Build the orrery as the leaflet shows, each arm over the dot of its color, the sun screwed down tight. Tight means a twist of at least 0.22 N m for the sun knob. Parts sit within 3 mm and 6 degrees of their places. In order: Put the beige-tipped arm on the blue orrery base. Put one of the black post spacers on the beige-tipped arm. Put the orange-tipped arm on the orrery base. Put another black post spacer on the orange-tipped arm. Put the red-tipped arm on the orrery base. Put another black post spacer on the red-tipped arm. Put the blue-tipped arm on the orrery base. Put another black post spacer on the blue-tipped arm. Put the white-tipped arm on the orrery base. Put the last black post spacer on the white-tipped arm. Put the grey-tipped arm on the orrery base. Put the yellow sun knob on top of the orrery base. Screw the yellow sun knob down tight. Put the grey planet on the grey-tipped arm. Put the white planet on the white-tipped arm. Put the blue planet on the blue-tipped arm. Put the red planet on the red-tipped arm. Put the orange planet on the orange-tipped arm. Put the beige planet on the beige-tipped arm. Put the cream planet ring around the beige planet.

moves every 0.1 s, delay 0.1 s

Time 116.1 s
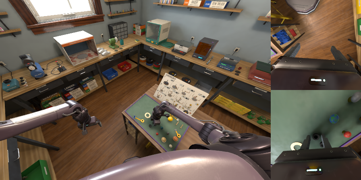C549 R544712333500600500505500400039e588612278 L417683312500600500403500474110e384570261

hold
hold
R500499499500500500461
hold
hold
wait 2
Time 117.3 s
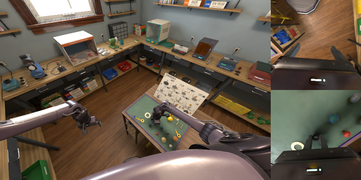C549 R544708333500600500504500400025e590611278 L417683312500600500403500474110e384570261

R536474496500512500500
R545476496500514500500
R549479496499516500500
R550481497499517500500
R549481497500518500500
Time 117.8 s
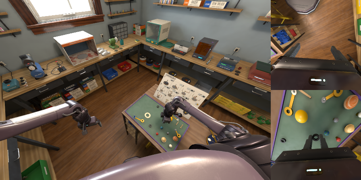C549 R568695332500600500476500403025e605602271 L417683312500600500403500474110e383570261

R547482496500518500500
R546483495500518500500
R546483493500518500500
R545484491500518500500e516480488
R545485490500518499500
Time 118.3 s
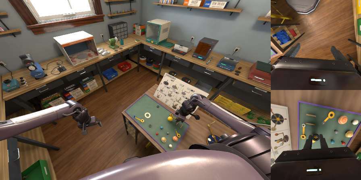C549 R593686329500600500444500417025e617589264 L417683312500600500403500474110e383570261

R544485488500518499500
R543486485500518500500
R543487483500518500500
R543488481500518500500e506489481
R542488478500518500500e503497478
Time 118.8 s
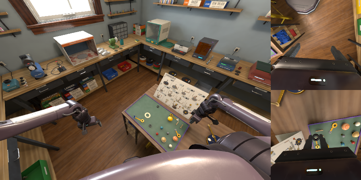C549 R620678320499600500417499444025e623577254 L417683312500600500403500474110e383570261

R542489475500518499500
R542490474500518499500
R542490472500518500500
R542491470499518500500
R542493470499517499500
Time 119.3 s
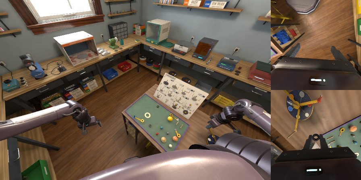C549 R644673306499600500403499476025e623578241 L416683312500600500403500474110e383570261

R543495470500516499500
R540499471500514499500
R535504474500511499500
R524508482500506499500
R513510490
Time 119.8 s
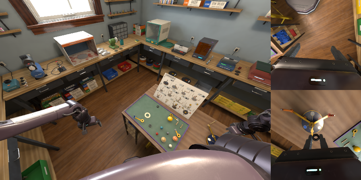C549 R661675294500600500400500495025e622578238 L416683312500600500403500474110e383570262

R505507496500500500500
R501502498
hold
hold
hold
hold
